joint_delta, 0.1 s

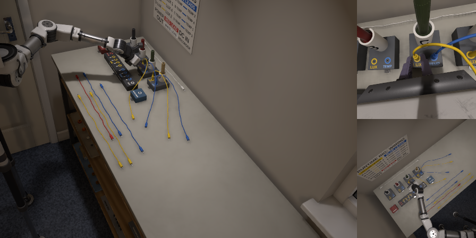R joints -55 92 104 83 -63 -47 -51, 947 165 901, 64 9 -76, 14 -99 0, 21. Torso joints 668. Base. Camera 228 -1294 2047, 42 59 -69, 86 -49 10

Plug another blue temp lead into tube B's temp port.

R494504497511500495497500
